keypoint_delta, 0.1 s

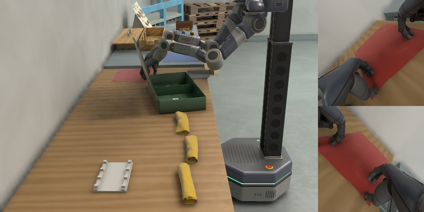R -70 683 2296, -2 100 0, -99 -2 -13, 32, tips 15 23 124, 24 70 125, 6 70 125, -10 40 66, -22 39 59. L -84 685 2107, -2 100 1, 97 2 -25, 32, tips 15 -23 124, 23 -70 125, 7 -70 125, -10 -40 66, -22 -39 59. Base. Camera 1542, -1 38 92, 100 4 0

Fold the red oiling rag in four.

R501504500504500501495500500t499500500i500500500m500500500r500500500l500500500 L500503501505500498496500500t500500500i500500500m500500500r500500500l500500500 B500500500
